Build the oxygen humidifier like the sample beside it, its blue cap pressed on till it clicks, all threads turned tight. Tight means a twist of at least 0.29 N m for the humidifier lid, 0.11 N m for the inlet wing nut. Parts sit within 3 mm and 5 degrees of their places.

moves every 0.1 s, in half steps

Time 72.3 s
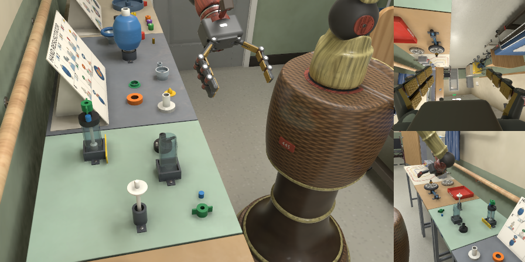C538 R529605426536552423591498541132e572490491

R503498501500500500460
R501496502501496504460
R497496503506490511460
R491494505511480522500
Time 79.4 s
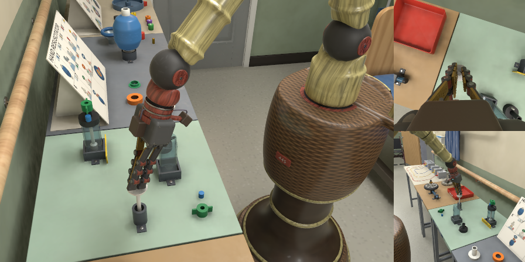C538 R469654400472594481443500582011e555521460

R501478502
R501458502
R501424504
R506406511500498500500
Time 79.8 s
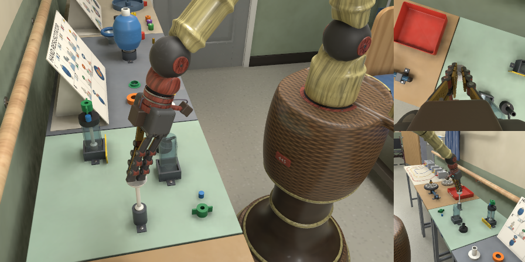C538 R469645400471594481443500582011e558518462

R511400534
R522414562500498500500
R528428587500498500500
R532438603
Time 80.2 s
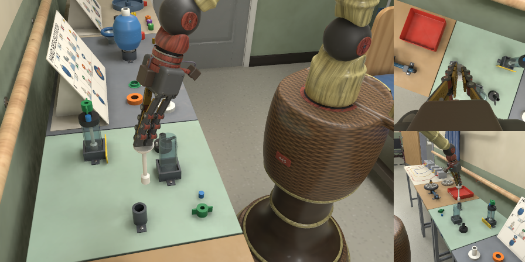C538 R474628412471594480442500581011e569508472

R534444611501498497500
R537448612
R537456612
R535466606502502499500
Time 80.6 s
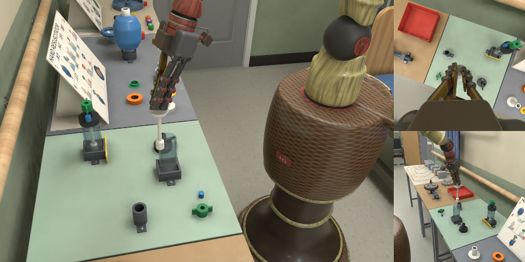C538 R481619434472594479441501581011e582501484

R527484584502504499500
R519500559502506499500
R510510530
R504510513
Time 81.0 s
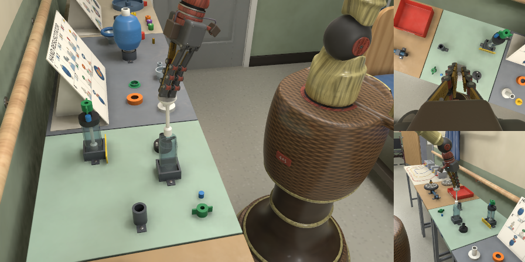C538 R484618444472594480443500582011e588500489

R502506506
hold
hold
R503496501
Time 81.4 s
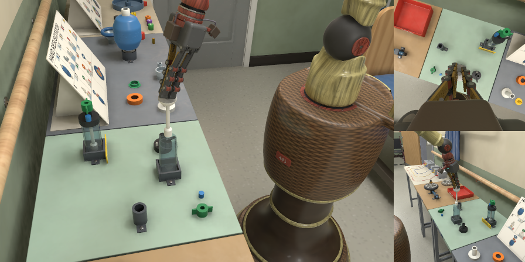C538 R484620445472594481443500582011e588500489

hold
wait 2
R502498499
hold
hold
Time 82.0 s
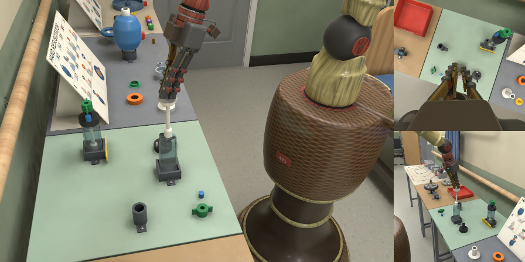C538 R484620444472594481444500583011e588500489

hold
R501512502
R501530502
R501558502
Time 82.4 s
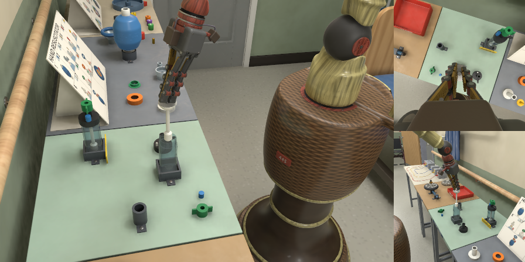C538 R484624444472594481443500582011e586501488

R501574502
R501580502
R503576501
R503566503
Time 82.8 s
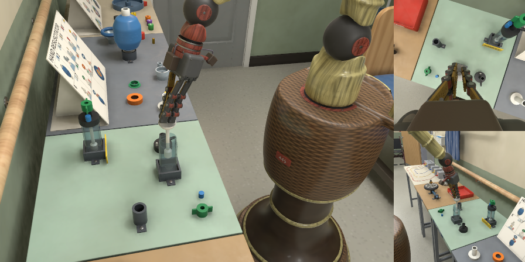C538 R484640444472594481443500582011e578505485

R503556503
R503544501
R503536501
R503524501
